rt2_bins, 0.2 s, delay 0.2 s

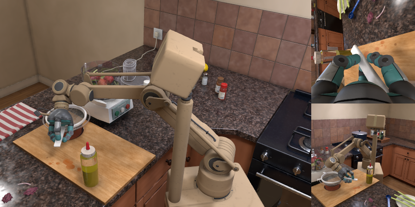R 204 647 1036, -77 7 -63, 63 -6 -78, 19, tips 0 -18 118, 18 11 119, -18 11 119. Camera -832 458 1842, 83 -17 -53, -17 -98 5

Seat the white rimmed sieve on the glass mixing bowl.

0 128 128 128 128 128 128 217 128 124 130 132 130 130 124 130 130
